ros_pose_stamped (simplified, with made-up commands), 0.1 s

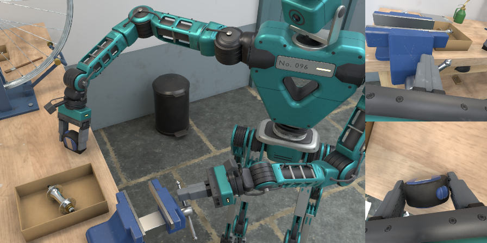R 339 -652 36, 34 -7 -94, -20 -98 0, 71. L 474 -229 95, 46 -87 -17, -88 -47 0, 0. Camera 1047 -21 841, -73 -26 -64, -33 94 -1
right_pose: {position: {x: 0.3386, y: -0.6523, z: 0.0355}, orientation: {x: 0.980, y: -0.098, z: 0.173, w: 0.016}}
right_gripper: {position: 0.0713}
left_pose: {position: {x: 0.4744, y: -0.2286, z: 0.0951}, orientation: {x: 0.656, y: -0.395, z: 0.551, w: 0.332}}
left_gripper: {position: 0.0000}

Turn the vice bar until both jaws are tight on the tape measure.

right_pose: {position: {x: 0.3382, y: -0.6521, z: 0.0604}, orientation: {x: 0.976, y: -0.106, z: 0.188, w: 0.020}}
right_gripper: {position: 0.0616}
left_pose: {position: {x: 0.4743, y: -0.2285, z: 0.0951}, orientation: {x: 0.656, y: -0.395, z: 0.551, w: 0.332}}
left_gripper: {position: 0.0011}
